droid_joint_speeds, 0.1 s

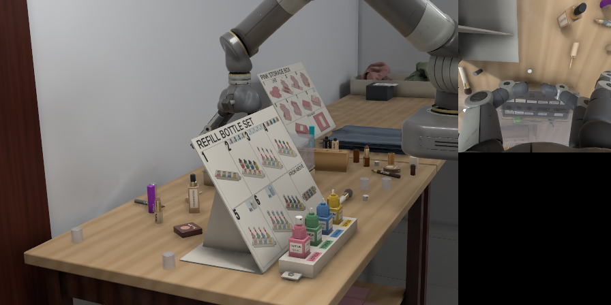R joints -56 47 -59 104 30 68 -43, 589 119 140, 1 0 -100, 100 2 1, 21, tips 0 -23 158, 30 123 159, 0 21 160, -30 125 157. Torso joints 749. Base. Camera -167 1629 543, 45 -86 -24, -89 -46 -3

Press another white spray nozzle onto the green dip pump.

[0.16, 0.24, 0.24, 0.16, 0.48, -0.38, -0.20, 0.86, 0.000, 0.000, 0.000, 0.000, 0.000, 0.000, 0.000, 0.000, 0.000, 0.000, 0.000, 0.000, 0.002, 0.000, 0.000, 0.00]
